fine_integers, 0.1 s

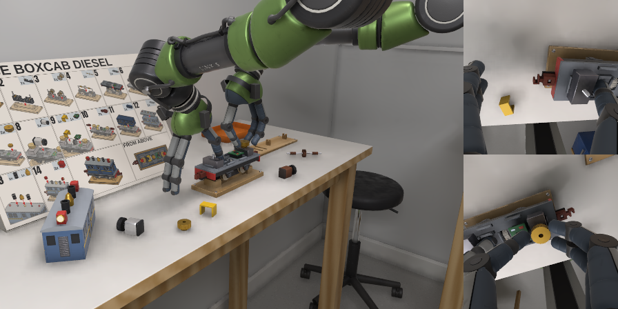R 551 -47 89, -1 -5 -100, -25 -97 5, 23, tips 0 -22 145, 12 18 145, -12 20 146. L 557 106 56, 1 -14 -99, -2 -99 14, 126, tips 0 75 145, 12 -74 147, -12 -74 146. Base. Camera 26 689 351, 58 -76 -31, -79 -61 2
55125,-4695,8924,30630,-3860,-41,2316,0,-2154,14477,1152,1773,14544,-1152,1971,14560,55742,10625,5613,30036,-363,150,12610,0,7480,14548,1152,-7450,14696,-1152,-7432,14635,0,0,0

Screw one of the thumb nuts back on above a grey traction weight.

55122,-4670,8947,30433,5680,115,2633,0,-2254,14577,1151,2173,14644,-1151,2171,14660,55599,10832,4962,30383,-329,85,11724,0,6102,15015,1151,-7440,14703,-1152,-7423,14642,-8,3,0
